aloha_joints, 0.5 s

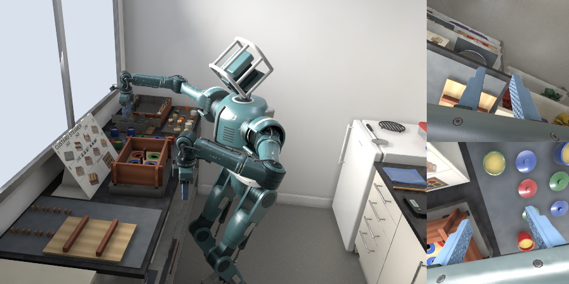R joints 99 83 -89 75 -91 100 26, 395 -597 1046, 0 0 -100, -56 -83 0, 73. L joints 95 59 -79 101 96 -105 21, 448 302 1087, 0 0 -100, 37 93 0, 34. Torso joints 420. Base. Camera 923 1295 1838, -45 -78 -44, -88 47 6
[1.667, 1.035, -1.376, 1.769, 1.678, -1.833, 0.373, 0.31, 1.733, 1.452, -1.560, 1.307, -1.595, 1.744, 0.446, 0.67, 0.420, 0.000, 0.000, 0.000]

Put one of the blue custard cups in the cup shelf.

[1.667, 1.034, -1.377, 1.767, 1.678, -1.833, 0.373, 0.31, 1.732, 1.451, -1.560, 1.306, -1.595, 1.744, 0.446, 0.67, 0.420, -0.043, -0.073, 0.051]
